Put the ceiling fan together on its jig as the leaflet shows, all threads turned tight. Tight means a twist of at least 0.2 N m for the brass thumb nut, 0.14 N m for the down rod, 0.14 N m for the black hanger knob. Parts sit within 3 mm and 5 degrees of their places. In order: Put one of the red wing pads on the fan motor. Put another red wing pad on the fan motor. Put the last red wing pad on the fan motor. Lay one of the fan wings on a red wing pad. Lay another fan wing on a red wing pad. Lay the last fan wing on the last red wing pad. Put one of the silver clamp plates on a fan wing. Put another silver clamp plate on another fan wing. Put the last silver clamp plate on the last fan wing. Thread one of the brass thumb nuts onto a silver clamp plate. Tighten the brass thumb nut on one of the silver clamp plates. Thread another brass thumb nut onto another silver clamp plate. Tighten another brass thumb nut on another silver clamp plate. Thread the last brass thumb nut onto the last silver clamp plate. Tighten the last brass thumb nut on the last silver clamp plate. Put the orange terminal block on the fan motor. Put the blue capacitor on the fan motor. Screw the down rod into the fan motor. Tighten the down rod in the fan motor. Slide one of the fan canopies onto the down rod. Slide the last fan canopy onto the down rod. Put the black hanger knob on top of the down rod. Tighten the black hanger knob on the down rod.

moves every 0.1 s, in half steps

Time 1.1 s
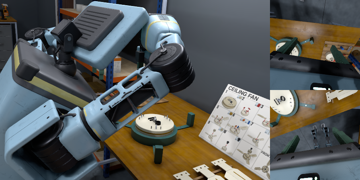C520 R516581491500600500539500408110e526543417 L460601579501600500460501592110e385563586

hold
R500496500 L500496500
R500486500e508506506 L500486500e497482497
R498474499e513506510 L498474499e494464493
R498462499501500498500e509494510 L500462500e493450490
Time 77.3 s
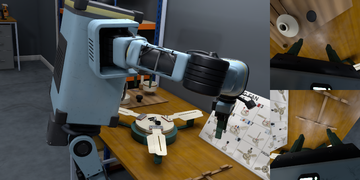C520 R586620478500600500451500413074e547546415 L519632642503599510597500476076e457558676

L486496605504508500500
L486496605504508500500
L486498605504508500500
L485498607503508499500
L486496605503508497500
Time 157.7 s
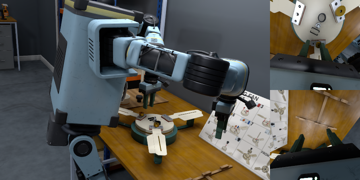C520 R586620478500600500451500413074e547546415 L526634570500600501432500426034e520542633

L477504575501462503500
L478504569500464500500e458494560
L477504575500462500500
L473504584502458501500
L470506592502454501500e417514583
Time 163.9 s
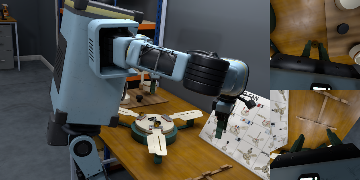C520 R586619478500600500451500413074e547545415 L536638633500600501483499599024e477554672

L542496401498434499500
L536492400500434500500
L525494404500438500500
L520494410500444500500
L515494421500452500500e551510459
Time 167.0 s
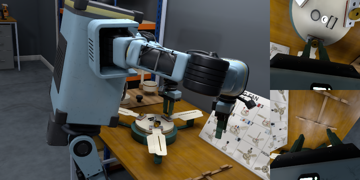C520 R586620478500600500451500413074e547546415 L551642568500600501447499585024e518564633

L498506499500622500500e507482494
L498506499500622500500
L499506497501622503500
L499506497501622503500e509482491
L499506497500622500500
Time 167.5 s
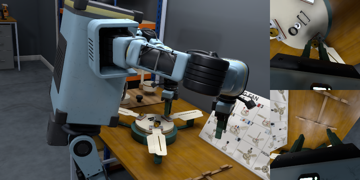C520 R586620478500600500451500413074e547546415 L551642568500600502554499584024e520559632

L497506497500620500500
L497506497499620502500e507486494
L497506497499622502500
L497506497499622502500
L497506497499622502500e503488493
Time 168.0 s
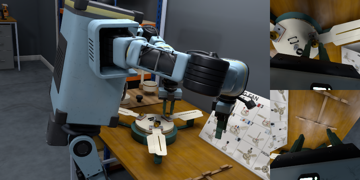C520 R586620478500600500451500413074e547546415 L551642568501600502599499489024e521555630

L495506498499622502500
L495506498499622502500
L495506498498622504500e505490494
L495506498498620504500
L495506498499620502500
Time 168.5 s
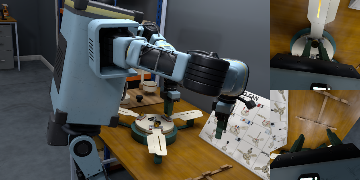C520 R586620478500600500451500413074e547546415 L551642568501600501534501406024e522552629

L495508498499618502500e504492491
L495508498501616503500
L495508498501612503500
L494508499499576502500
L494508499499532502500
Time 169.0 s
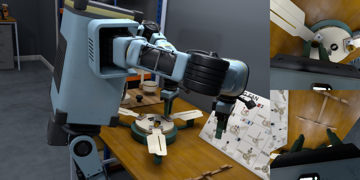C520 R586620478500600500451500413074e547546415 L551642568501600502442502419024e523550628

hold
hold
L494508499499452502510e501504498
L494508499500404500509e500508500
L498502499500384500500e499510502
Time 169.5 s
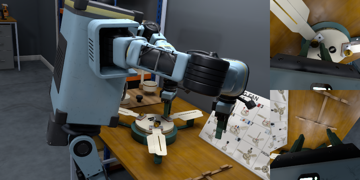C520 R586620478500600500451500413074e547546415 L551643568501600501470502405033e523550628

L501498498500384500500
L500500500502384501500
L500500500502384501500e497510503
L500500500500384500500
L502500501501384498500
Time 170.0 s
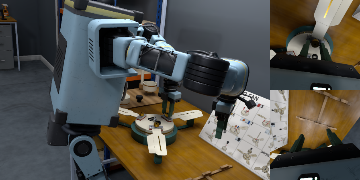C520 R586619478500600500451500413074e547545415 L551643568500600501571501430033e522553629

L500502500501384498500e498510504
L500500500500384500500
L500500500500386500500
L500500500500384500500e497512503
L500500500500384500500
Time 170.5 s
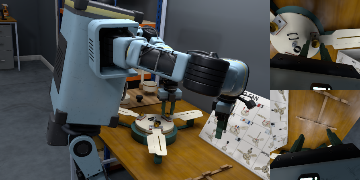C520 R586620478500600500451500413074e547546415 L551643568500600501595499530033e521557631

L500500500500384500500
L500502500500384500500e497514503
L500500500500384500500
L500500500500386500500
L500500500500384500500e495518502
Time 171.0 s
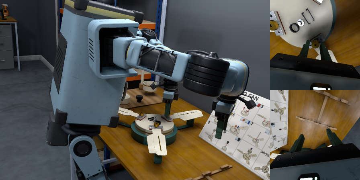C520 R586620478500600500451500413074e547546415 L551643568500600501517499598033e519561632

L502500501500384500500
L500500500500384500500
L500502500500384500500e495518502
L500500500501384498500
L500500500500384500500
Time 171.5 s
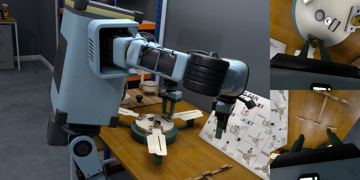C520 R586620478500600500451500413074e547546415 L551643568501600501420500560033e517566633

L500500500500402500478e493518501
L500500500500482500500
L501500498500570500500
L498502499500612500500e511476496
L498502499500620500500
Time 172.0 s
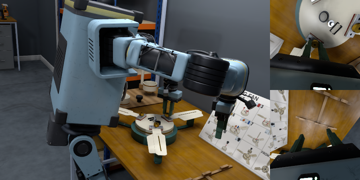C520 R586620478500600500451500413074e547546415 L551643568501600501425500566023e518566633

L498502499499620502500
L498502499499620502500e508480493
L498502499500618500500
L498502499500618500500
L498504499500620500500e508484493
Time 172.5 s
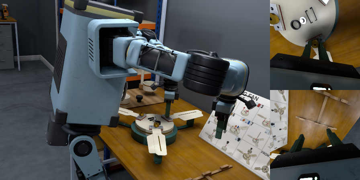C520 R586620478500600500451500413074e547546415 L551643568501600501526499596023e519561632

L498504499499620502500
L496504498501620503500
L496504498500620500500e508486493
L496504498499620502500
L496504498499620502500
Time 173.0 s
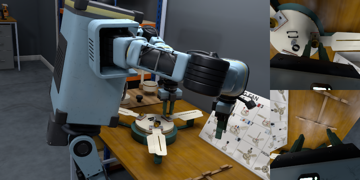C520 R586620478500600500451500413074e547546415 L551643568501600502598499518023e521556631

L496504498499620502500e506488492
L496504498499620502500
L496504498499618502500
L496504498499620502500e504490491
L495504498499618502500
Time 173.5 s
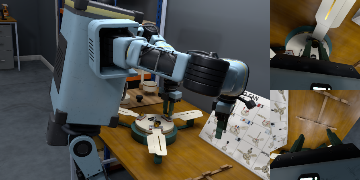C520 R586620478500600500451500413074e547546415 L551643568501600501559501419023e522553629

L495504498499616502500
L495504498499614502500e505492494
L495504498499614502500
L495504498501614503500
L495504498501612503500e503494493
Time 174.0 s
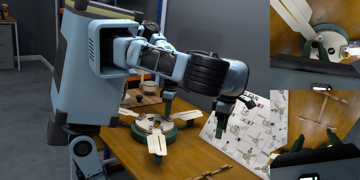C520 R586620478500600500451500413074e547546415 L551643568501600502457502410023e523550628

L495504498499580502500
L495504498499534502500
L495504498499508502500
hold
L495504498499498502510
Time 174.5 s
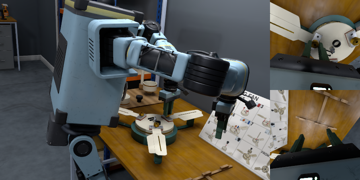C520 R586620478500600500451500413074e547546415 L551643568501600502428502431023e523549627

L495504498499466502500
L496504498500420500500e499508502
L502500501500392500500
L502500501500386500500e497506503
L500500500500386500500
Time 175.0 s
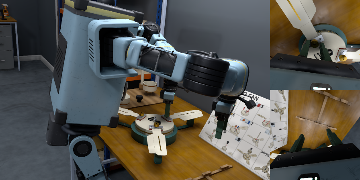C520 R586620478500600500451500413074e547546415 L551643568500600501491501400033e523551628

L500500500503384499500
L499502502502380501500e498510504
L500500500500380500500
L500500500501382498500
L500500500501382498500e497510503
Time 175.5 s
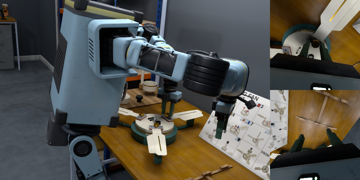C520 R586620478500600500451500413074e547546415 L551643568500600502585501447033e522554630

L501500498500380500500
L500500500500382500500
L499502502500380500500e496514505
L502500501500382500500
L500500500500382500500
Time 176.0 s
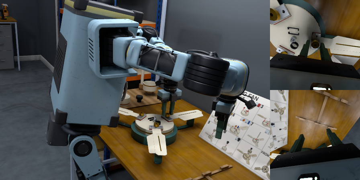C520 R586620478500600500451500413074e547546415 L551643568500600501585499553033e520558631

L500500500500380500500e497514503
L501500498500382500500
L501500498500380500500
L500500500500380500500e494518504
L499500502502382501500
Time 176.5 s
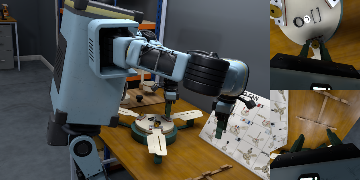C520 R586620478500600500451500413074e547546415 L551643568500600501489499599033e519562632

L500500500500380500500
L500500500501380498500e494518504
L500500500501380498500
L501500498500382500500
L500502500500436500478e496510500
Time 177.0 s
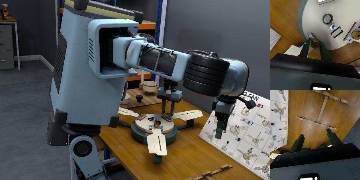C520 R586620478500600500451500413074e547546415 L551643568500600501406500533033e517569633

L499500502500530500500
L500500500500596500500
L500500500500616500500e511476496
L500500500500618500500
L500500500500620500500
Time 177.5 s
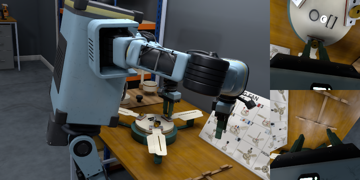C520 R586620478500600500451500413074e547546415 L551643568500600501451499587024e518564633

L500500500500620500500e509480495
L498500499499618502500
L499500497499620502500
L499500497500620500500e506480492
L499500497500620500500
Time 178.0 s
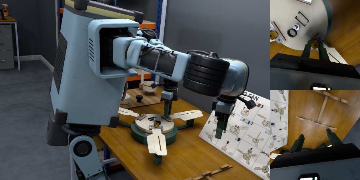C520 R586620478500600500451500413074e547546415 L551643568500600502558498582024e520559631

L499500497499618502500
L497500497499618502500e507484494
L497500497499620502500
L497502497499620502500
L497502497499618502500e505486494
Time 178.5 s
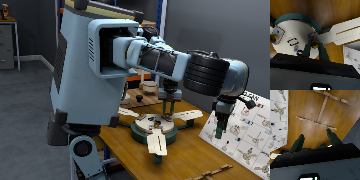C520 R586620478500600500451500413074e547546415 L551643568501600502599499484024e521555630

L495502496499620502500
L495502496499620502500
L495502498499618502500
L495502498501616503500e506488492
L495502498501614503500
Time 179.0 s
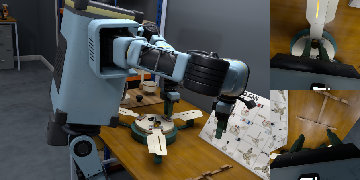C520 R586620478500600500451500413074e547546415 L552643568501600501530501405024e522552629

L495502498501614503500
L495502498501614503500e503490493
L494502499501614503500
L494502499501600503500
L494502499501558503500
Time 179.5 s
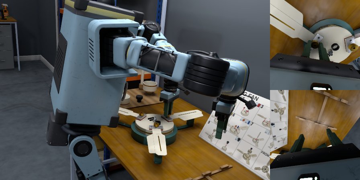C520 R586620477500600500451500413074e547546415 L552643568501600502434502425024e523550628

hold
hold
L494502499499452502510e500500500
L494502499500404500509
L494502499502386501500
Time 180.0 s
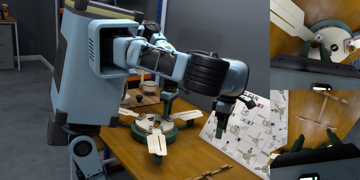C520 R586620478500600500451500413074e547546415 L551643568501600501455502411033e523550628

L500498500500386500500e497508503
L502498501500386500500
L502500501500386500500
L500502500500386500500e498510504
L500500500500382500500
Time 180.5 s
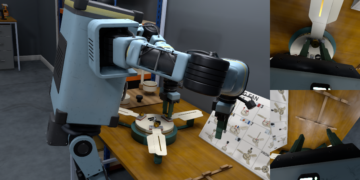C520 R586620478500600500451500413074e547546415 L551643568500600501557501418033e522553629

L500498500502380501500
L500500500502380501500e498510504
L500500500501382498500
L500500500501380498500
L500500500500380500500e496512505
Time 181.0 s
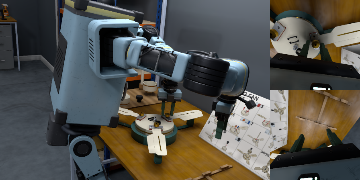C520 R586620478500600500451500413074e547546415 L551643568500600502599499516033e521556630

L500500500500382500500
L500500500500380500500
L500500500500380500500e494514504
L500498500501380498500
L500498500500382500500
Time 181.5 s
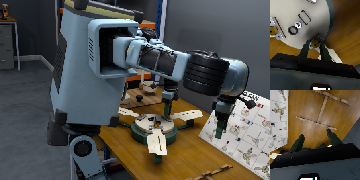C520 R586619478500600500451500413074e547545415 L551643568501600502529498596033e520560632

L500502500500380500500e496518505
L502500501500380500500
L501498498500382500500
L500498500500382500500e492518503
L500500500501380498500
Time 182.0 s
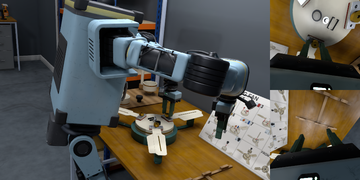C520 R586620478500600500451500413074e547546415 L551643568500600501426499568033e518565633

L502500501501384498478e493518501
L498502499500452500500
L500500500500548500500
L498500499499604502500e508478497
L498500499499618502500
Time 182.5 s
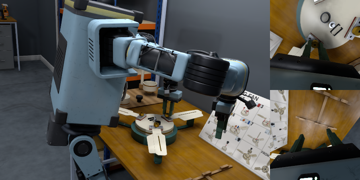C520 R586620478500600500451500413074e547546415 L551643568500600501421499561023e518565633

L498500499500620500500
L498500499500620500500e509478495
L498500499500620500500
L498500499499618502500
L499500497501618503500e508482493
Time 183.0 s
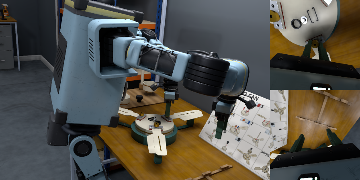C520 R586620478500600500451500413074e547546415 L551643568500600501521499598023e519561632

L499500497500618500500
L499500497500620500500
L499502497499620502500e508482493
L497502497499620502500
L497502497499620502500
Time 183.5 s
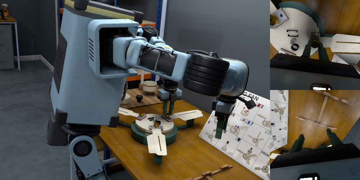C520 R586620478500600500451500413074e547546415 L551643568501600502597499524023e521556630

L497502497499620502500e505488494
L497502497499620502500
L495502496499620502500
L495502498499620502500e503488493
L495502498499618502500
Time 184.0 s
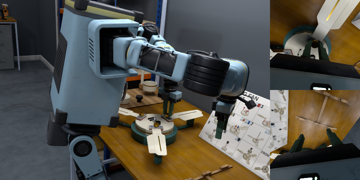C520 R586620478500600500451500413074e547546415 L551643568501600502564500423023e522552629

L495502498501616503500
L495502498501614503500
L495502498501614503500e505490494
L495502498501614503500
L494502499501612503500
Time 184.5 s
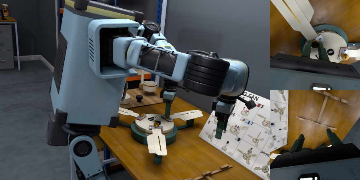C520 R586620478500600500451500413074e547546415 L551643568501600502462502407023e523550628

L494502499499592502500e502494495
L494502499499550502500
hold
hold
L494502499501452503510
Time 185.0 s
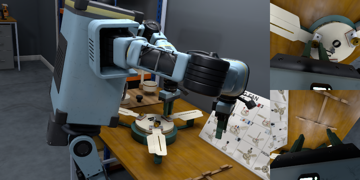C520 R586620478500600500451500413074e547546415 L551643568501600501427502431023e523549627

L494502499501404503500
L494502499499386502500e497510503
L500500500500384500500
L502500501500384500500
L502502501500382500500e498510504
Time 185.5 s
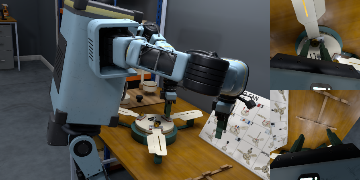C520 R586620477500600500451500413074e547546415 L551643568500600501518501402033e522552629

L502500501503382499500
L501500498503380499500
L500500500500380500500e498510505
L499500502500382500500
L500498500501382498500
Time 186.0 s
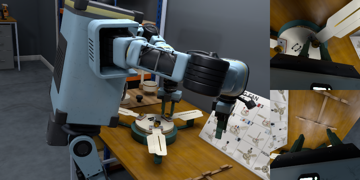C520 R586620478500600500451500413074e547546415 L551643568500600501596500473033e522554630

L501500498501382498500e497512503
L500502500500380500500
L500500500500380500500
L500500500500380500500e496514505
L500500500500380500500
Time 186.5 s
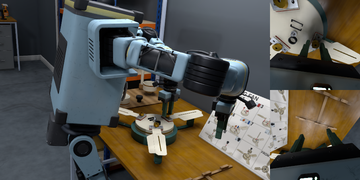C520 R586620478500600500451500413074e547546415 L551643568500600501566499575033e520558631

L500500500500380500500e494514504
L500500500500382500500
L502498501500382500500
L500502500500382500500e496518505
L500500500501380498500
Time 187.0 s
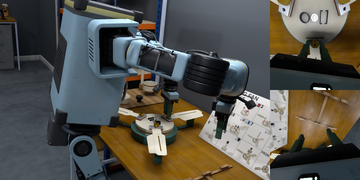C520 R586620478500600500451500413074e547546415 L551643568500600501461499592033e519563632

L500500500501382498500e495516502
L500500500500380500500
L500500500500386500478
L500500500500462500500e498506499
L500500500500556500500
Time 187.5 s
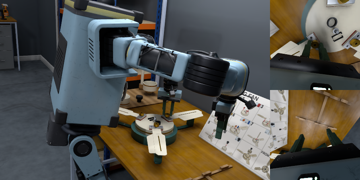C520 R586620478500600500451500413074e547546415 L551643568500600501404500528025e517568633

L500500500500608500500
L500500500500618500500e511476496
L500500500500620500500
L500500500500620500500
L500500500500620500500e508480493
